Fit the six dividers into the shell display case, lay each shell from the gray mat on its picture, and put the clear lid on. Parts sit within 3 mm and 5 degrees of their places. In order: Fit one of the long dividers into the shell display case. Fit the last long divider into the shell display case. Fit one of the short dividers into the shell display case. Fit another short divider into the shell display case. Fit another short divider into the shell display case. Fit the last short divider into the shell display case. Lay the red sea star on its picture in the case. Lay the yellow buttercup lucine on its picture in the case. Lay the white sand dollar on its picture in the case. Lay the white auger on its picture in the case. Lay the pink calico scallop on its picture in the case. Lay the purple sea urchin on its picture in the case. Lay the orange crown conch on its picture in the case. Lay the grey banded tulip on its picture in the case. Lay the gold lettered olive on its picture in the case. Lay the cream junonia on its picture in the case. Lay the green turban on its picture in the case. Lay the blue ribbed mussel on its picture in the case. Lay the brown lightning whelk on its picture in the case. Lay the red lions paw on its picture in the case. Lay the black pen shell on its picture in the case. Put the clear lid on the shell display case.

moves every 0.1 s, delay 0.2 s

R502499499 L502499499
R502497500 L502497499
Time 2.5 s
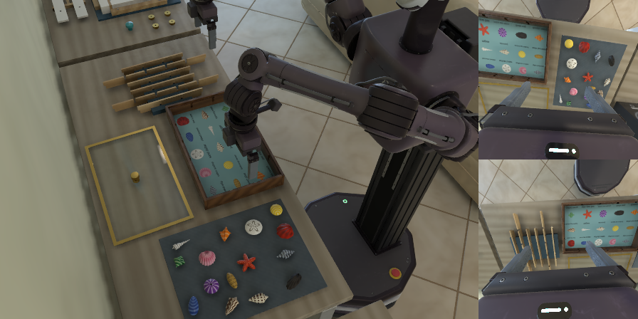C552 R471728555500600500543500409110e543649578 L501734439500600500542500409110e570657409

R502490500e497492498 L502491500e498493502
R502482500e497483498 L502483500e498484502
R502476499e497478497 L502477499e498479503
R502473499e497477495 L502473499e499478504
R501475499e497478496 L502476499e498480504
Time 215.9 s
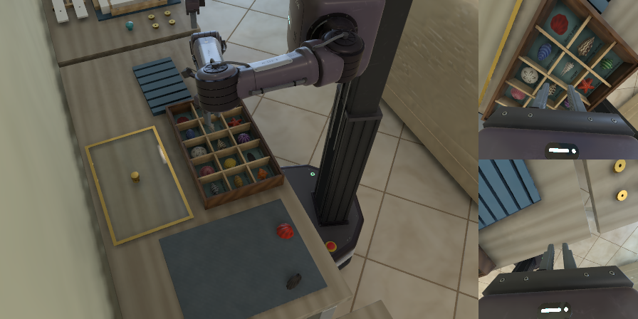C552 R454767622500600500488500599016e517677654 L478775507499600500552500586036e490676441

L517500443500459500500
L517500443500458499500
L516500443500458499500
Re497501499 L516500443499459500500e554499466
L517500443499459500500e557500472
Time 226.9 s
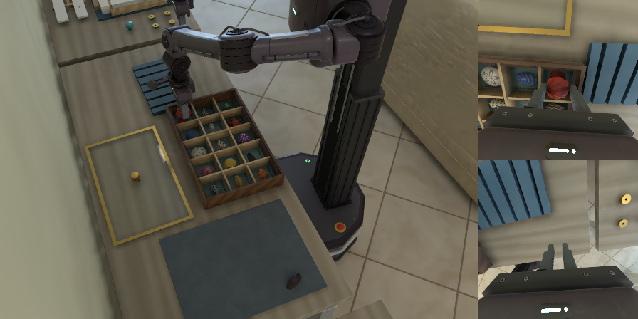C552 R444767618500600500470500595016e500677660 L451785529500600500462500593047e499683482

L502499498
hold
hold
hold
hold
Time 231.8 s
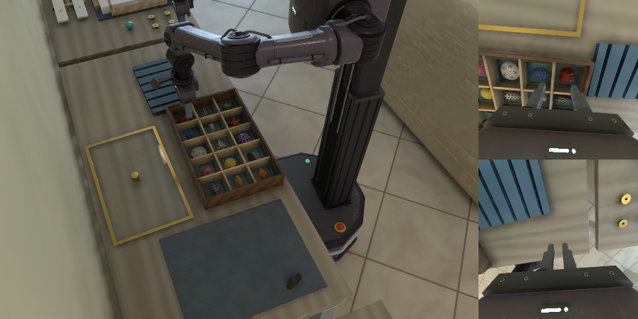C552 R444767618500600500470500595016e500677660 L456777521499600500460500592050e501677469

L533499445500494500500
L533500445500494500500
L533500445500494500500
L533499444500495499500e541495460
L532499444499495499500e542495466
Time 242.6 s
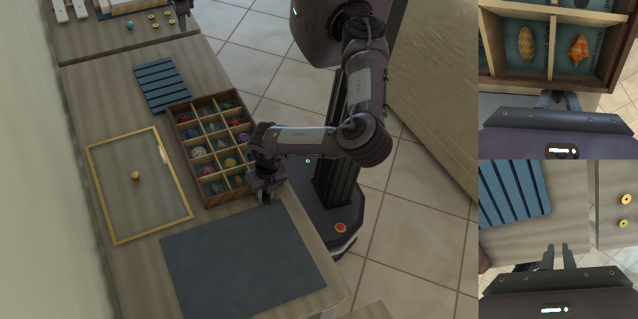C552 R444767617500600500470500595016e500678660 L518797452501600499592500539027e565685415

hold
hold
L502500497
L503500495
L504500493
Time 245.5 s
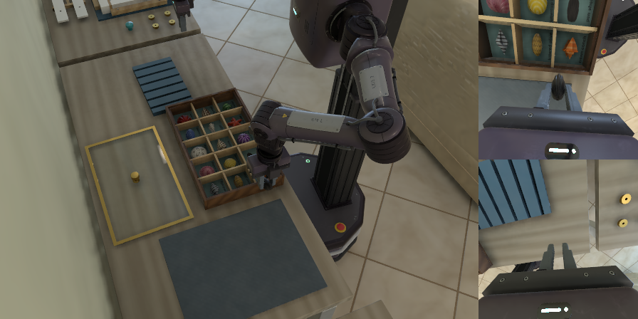C552 R444767618500600500470500595016e500678660 L519778453500600500592500539027e575680414

L488499556500494500500e435500514
L490506553500494500500
L491512546500494500500
L495518533501496500500
L498521519501498500500
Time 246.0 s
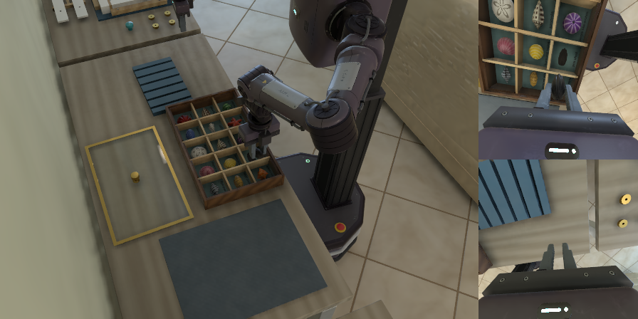C552 R444767618500600500470500595016e500677660 L512775479500600499587500549027e545679420

L500518508
L500511502500499501500
L501504499
L501501499
hold
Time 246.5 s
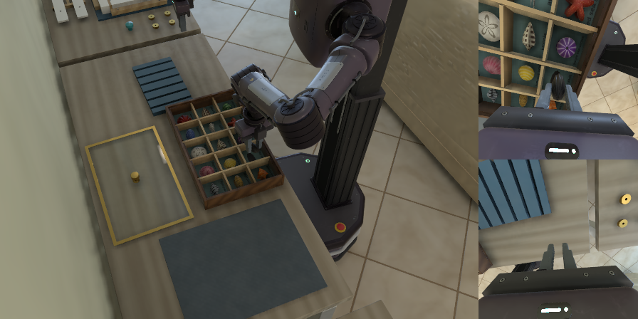C552 R444767618500600500470500595016e500677660 L510785490500600500585500553027e533686427

hold
L502499498500502500500
L502499497500504500500
L502499497500505500500
L502501498500506500500
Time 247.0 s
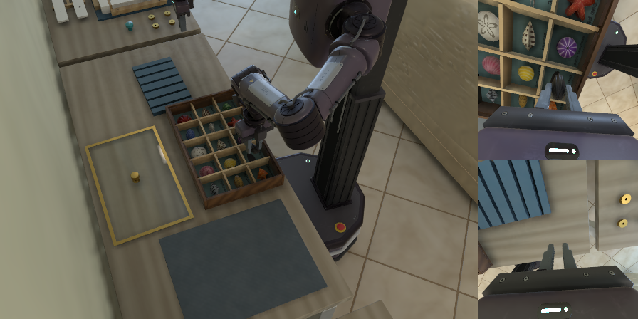C552 R444767618500600500470500595016e500677660 L510785489500600500586500552027e533686426

L502505499
L501510499
L501513499
L501515499
L501515499
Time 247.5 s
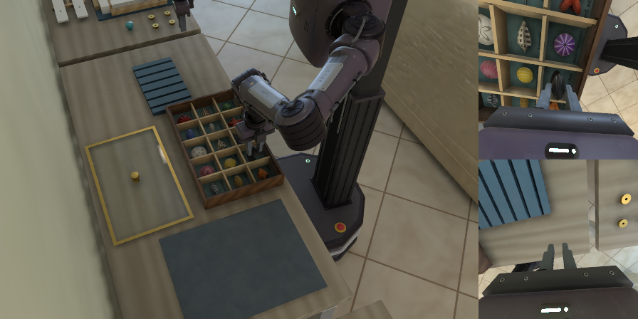C552 R444767618500600500470500595016e500677660 L510787489500600500589500545027e533687426

L501512499
L502508500
L501504500501500500508
hold
hold
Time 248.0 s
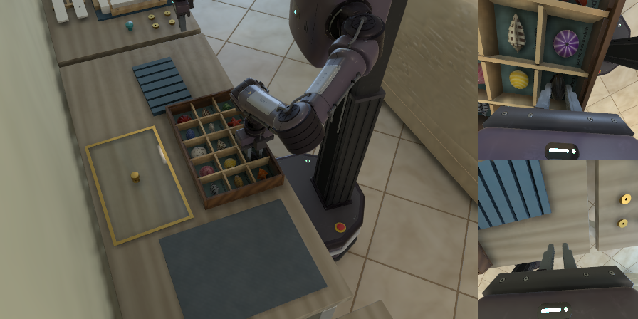C552 R444767618500600500470500595016e500677660 L510794489500600500589500546027e533691427

hold
hold
hold
hold
hold
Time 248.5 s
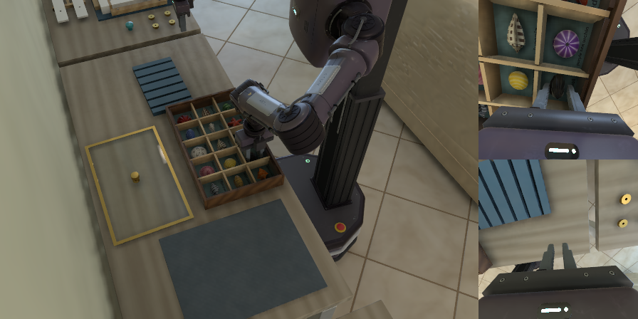C552 R444767618500600500470500595016e500677660 L510795489500600500589500546035e533691427

L501500499500499500500
L501500500500497500500
L501501500500496501500
L500501500500496501500
L501501500500497500500
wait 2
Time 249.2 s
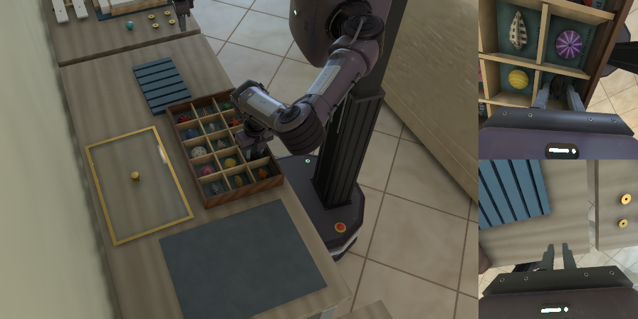C552 R444767618500600500470500595016e500677660 L510795489500600500587500550035e533691427

hold
hold
L501500499500500500497
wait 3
L501500500500500500497
hold
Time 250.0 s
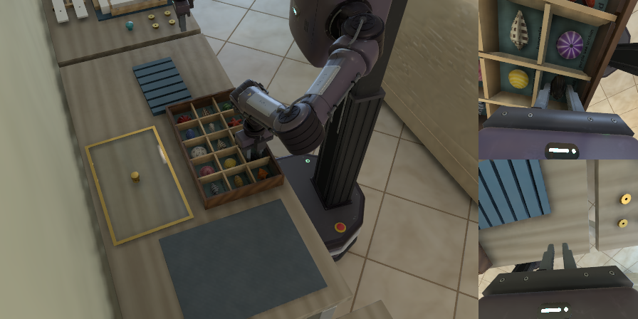C552 R444767618500600500470500595016e500677660 L510795489500600500586500551031e533691427

L501500500500500500497
hold
hold
hold
L502502500501502500500
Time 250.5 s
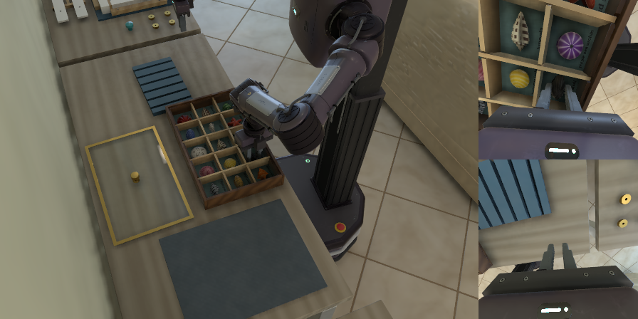C552 R444767618500600500470500595016e500677660 L509795489500600500586501551026e533691427

L502501500501505500500
L502501501500506500500
L501501501500506500500
L501501502500506499500
L501501501500506499500
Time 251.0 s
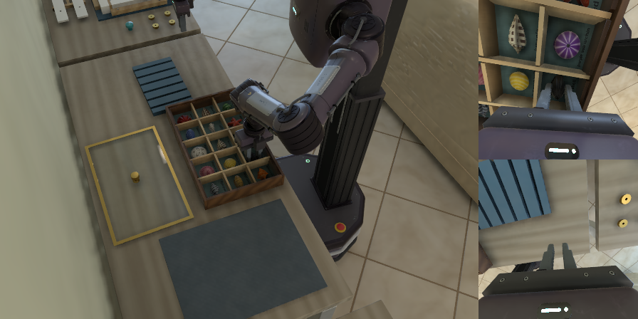C552 R444767618500600500470500595016e500677660 L509795489499600500589501545026e533691427

hold
L501501499500501501508
hold
hold
hold
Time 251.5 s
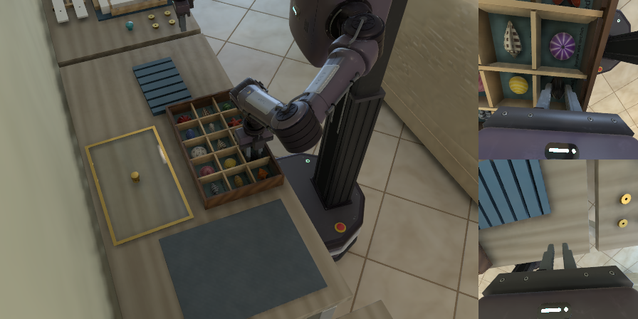C552 R444767618500600500470500595016e500677660 L510795490500600499592500539026e532691428

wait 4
L501500499
hold
hold
L502500499500500500497
hold
L501501499500500500496
hold
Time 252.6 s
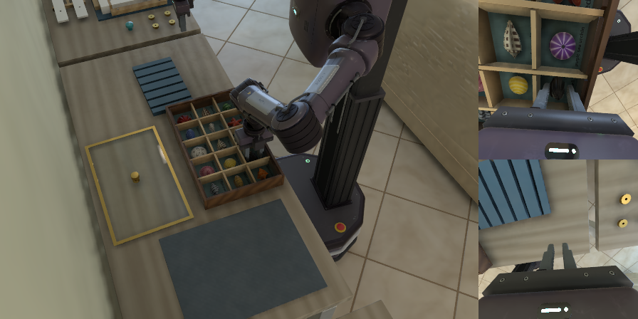C552 R444767618500600500470500595016e500677660 L510795489500600500592500539034e532691428

L501500499500500500497
hold
hold
L501501499500500500497
hold
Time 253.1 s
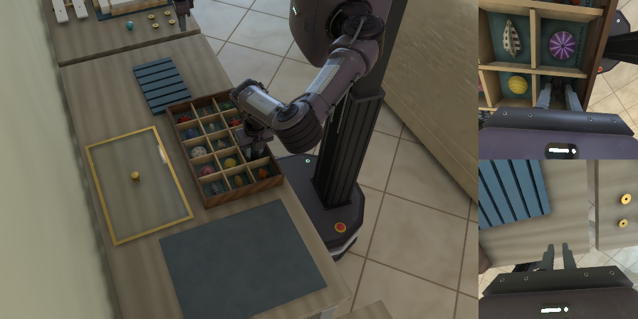C552 R444767618500600500470500595016e500677660 L510795489500600500592500539028e532691428

L500501499500500500496
L501501499500500500509
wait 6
L500501499500502501500
L500501499500504501500
L500501500500505500500e497498501
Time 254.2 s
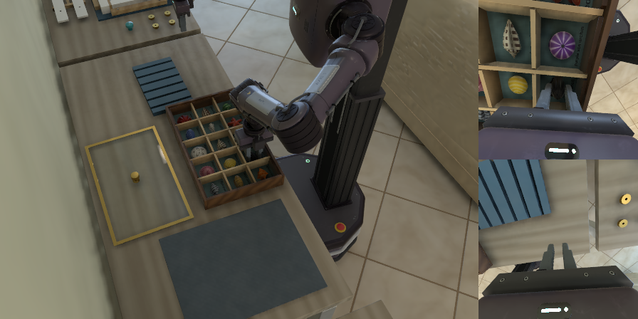C552 R444767618500600500470500595016e500677660 L510795489501600500592500539027e532691428

L501501500500505500500e496497502
hold
L500501499
hold
hold
hold
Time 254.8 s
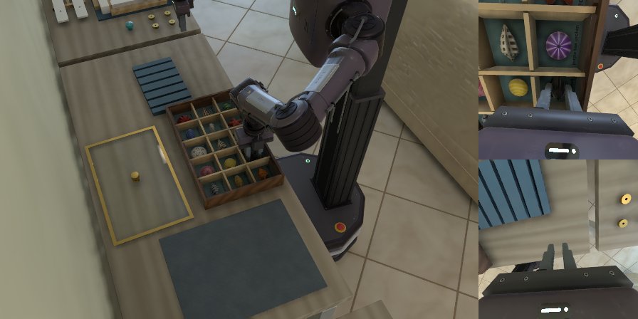C552 R444767618500600500470500595016e500677660 L510795490500600500595500532026e531690428

L500501499500502501500
L500501499500503501500
hold
L500501499500500500510
L500501499500500500508
hold
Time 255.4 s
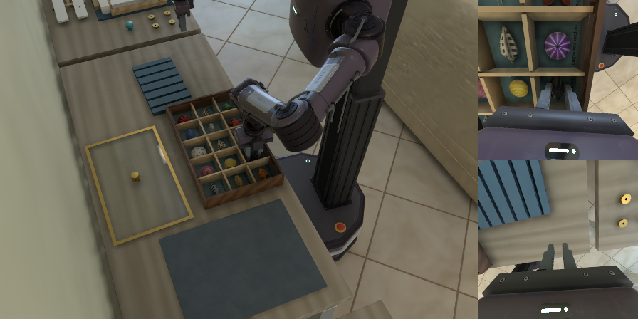C552 R444767618500600500470500595016e500677660 L510795490500600500595500530026e532690428

hold
hold
hold
hold
hold
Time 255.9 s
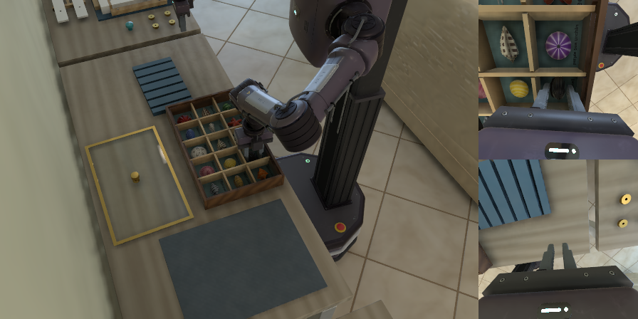C552 R444767618500600500470500595016e500677660 L509795489500600500595500530034e531690428

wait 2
L502492499
L502483499
L501474500
L499467499500499500500
L489466496500494500500
L477470493500488500508
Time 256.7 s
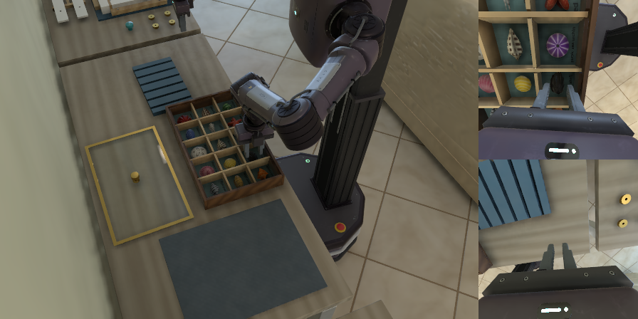C552 R444767618500600500470500595016e500677660 L510788489500600500595500530034e532686427

L462480489500481500500
L450489486500475500500
L444495484500471500500e482496513
L443498483500470500500
L442499483500470500500
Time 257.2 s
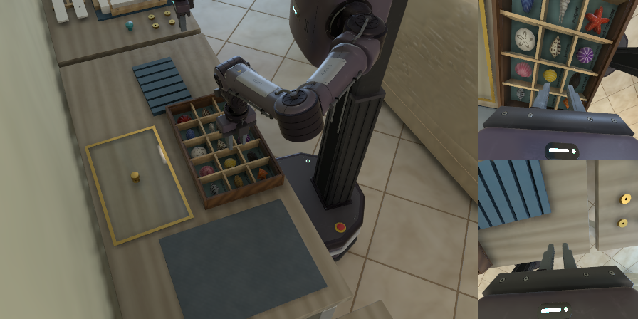C552 R444767618500600500470500595016e500677660 L493775485500600500583500556040e531680427

L443500484500470500500e474499523
L443500483500470501500e473496527
L444499483499471501500e472500532
L449501485499474501500
L458504487500478501500
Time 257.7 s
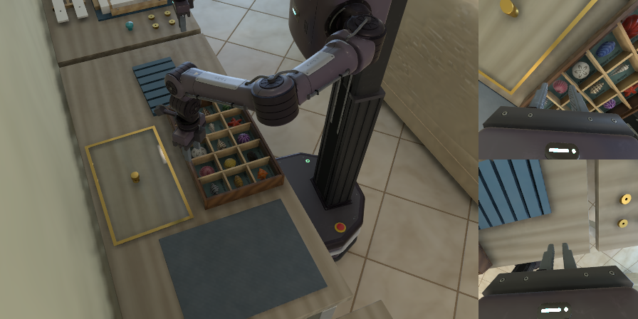C552 R444767618500600500470500595016e500678660 L460775475501600501538499592042e519679438

L471508490500484501500
L483512493499491501500
L493511496499496501500
L499507499
L502504499
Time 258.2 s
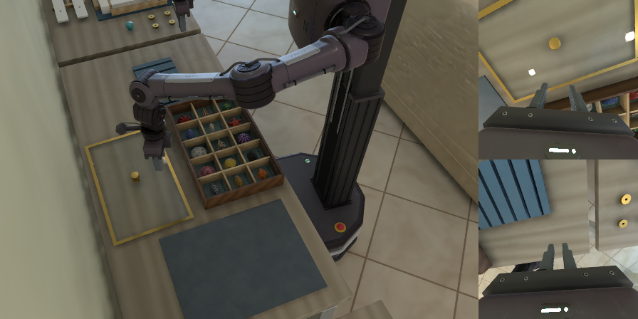C552 R444767618500600500470500595016e501678660 L439778469501600500502500600042e508683454

hold
hold
L502499500
hold
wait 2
L503499500
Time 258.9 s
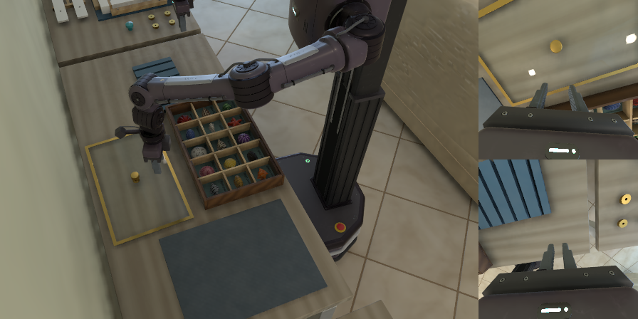C552 R444767618500600500470500595016e501678660 L439781468500600500501500600042e507685455

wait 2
L502499499
hold
B503499500
B511498500
B522496500
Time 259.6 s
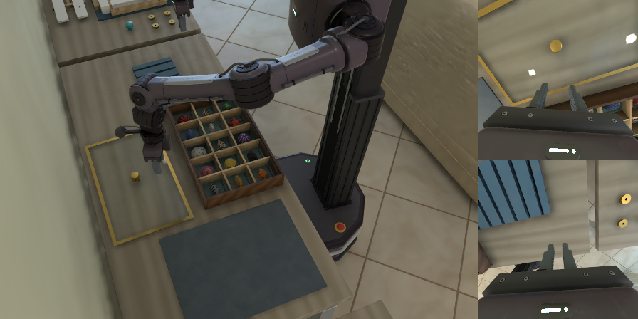C552 R444767618500600500470500595016e501678660 L439780468500600500501500600042e507685455

B531495500
B534494500
B531495500
B523496500
B511498500
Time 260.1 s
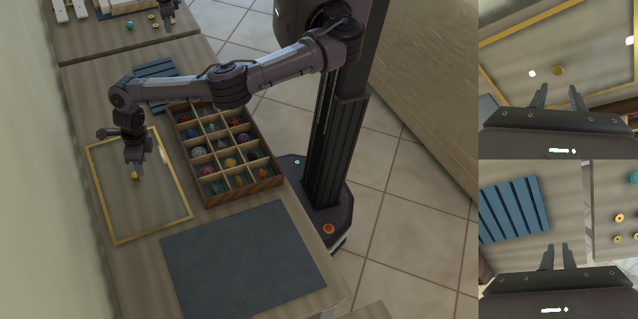C552 R428768616501600500470500595016e487678658 L424781466500600500501500600042e494685454

hold
hold
hold
hold
hold
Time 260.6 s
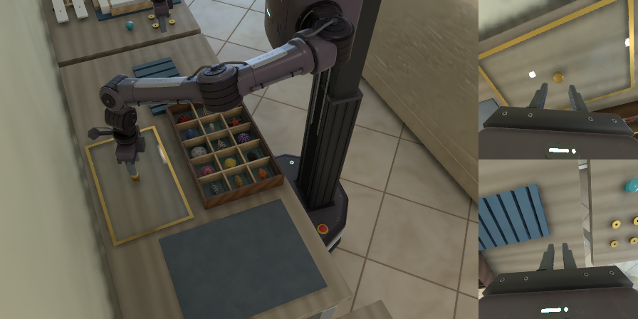C552 R426767615500600500470500595016e483678658 L421780466500600500501500600042e489684451

hold
hold
hold
hold
L501505500
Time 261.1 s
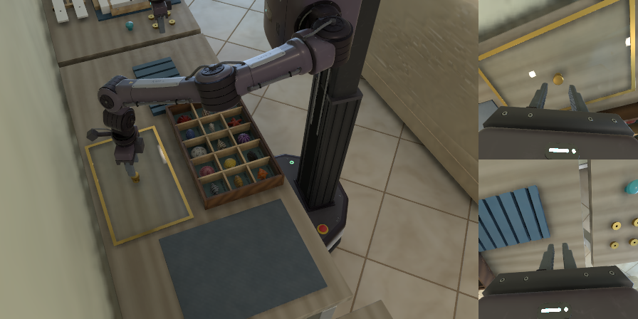C552 R425767615500600500470500595016e482678658 L420781466500600500501500600042e489685452

L499512500
L499519500
L500521500
L502520500
L502517500
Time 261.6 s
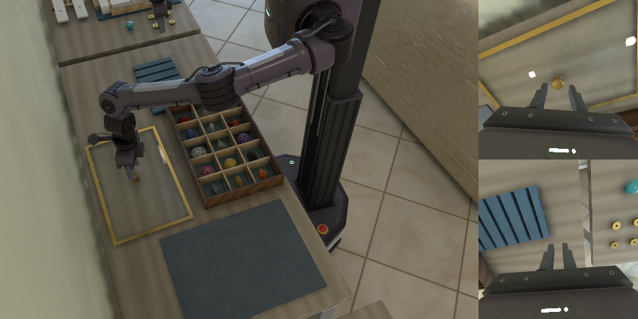C552 R425767615500600500470500595016e482678658 L419787466500600500501500600042e488688455

L502512499
L502507499
L502502499
hold
hold
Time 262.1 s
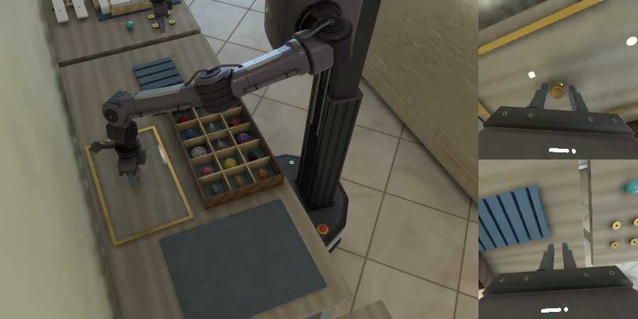C552 R425767615500600500470500595016e482678658 L419794466500600500501500600042e487693459

L502499500500500500460
L502499500500500500460
L503499500500500500460
hold
L502499499500500500472
L502499500
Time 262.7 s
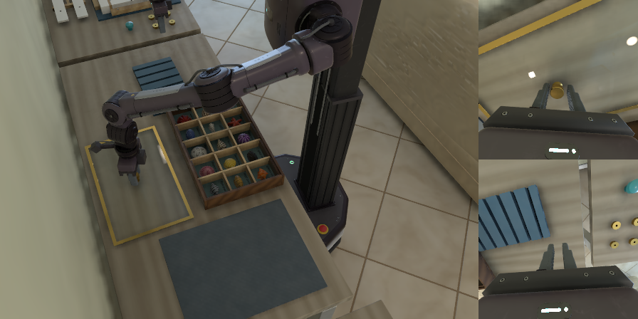C552 R425767615500600500470500595016e482678658 L419794466500600500501500600029e487693459

hold
hold
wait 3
L502491500
L503481500
L506469501
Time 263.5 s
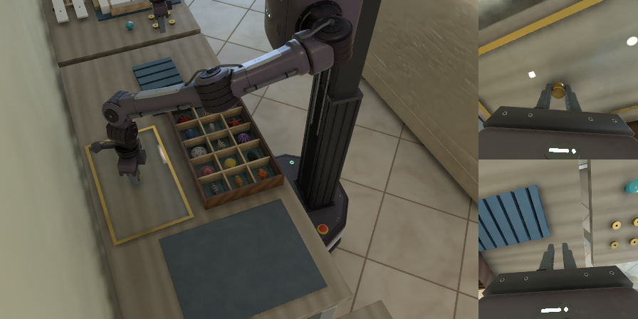C552 R425767615500600500470500595016e482678658 L419794466500600500501500600025e487693459

L513462504
L525465511
L537473517501501501500
L545485521e516484473
L548493523e514487480
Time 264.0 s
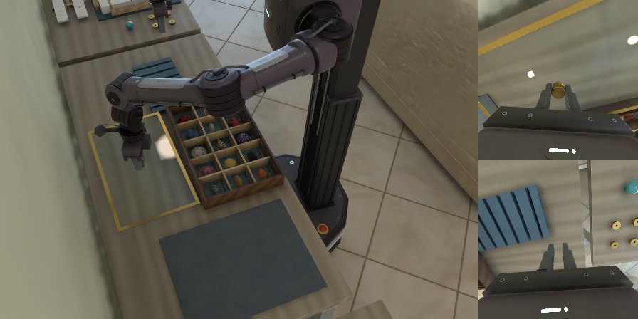C552 R425767615500600500470500595016e482678658 L427779470500600499501501600025e491684448

L550497524500501499500
L550498524
L549498524501501499500
L550498524
L550498523
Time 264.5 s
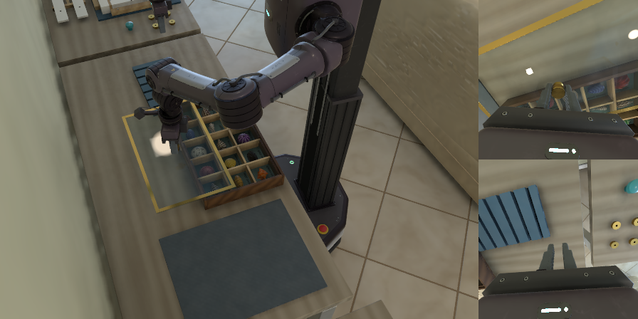C552 R425767615500600500470500595016e482678658 L453777484499600499502501600025e500680435

L548498523500502500500e500497500
L544498522e495491505
L538499519e494494505
L528502513
L519505508
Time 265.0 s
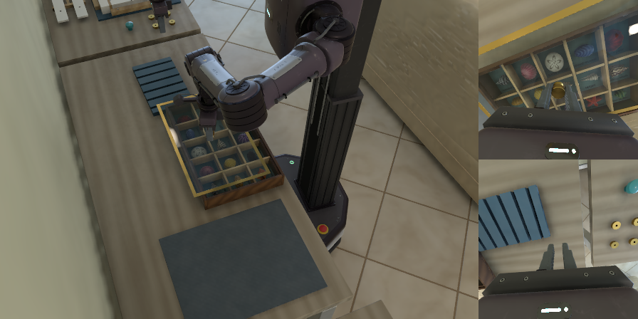C552 R425767615500600500470500595016e482678658 L478777497499600500504500600025e502680433

L510505503
L504503500
hold
hold
hold
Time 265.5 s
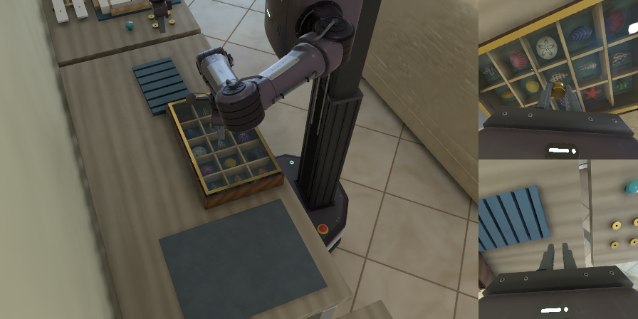C552 R425767615500600500470500595016e482678658 L484780500500600500504500600025e501682435

hold
hold
L500498499
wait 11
L501499499500500499500
L502500499500500498500
L503501499500500498500
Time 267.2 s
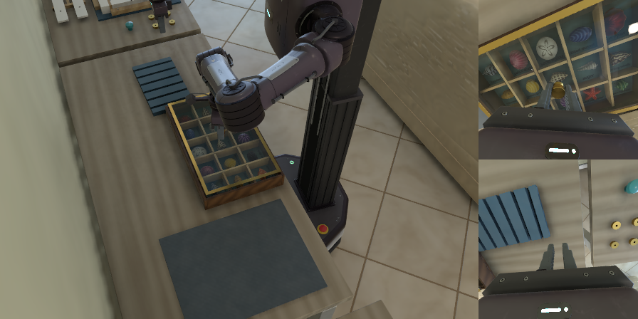C552 R425767615500600500470500595016e482678658 L484780500500600500504500600025e501682435

L503501499
L501501500
L499500500
L499499501
L500499500
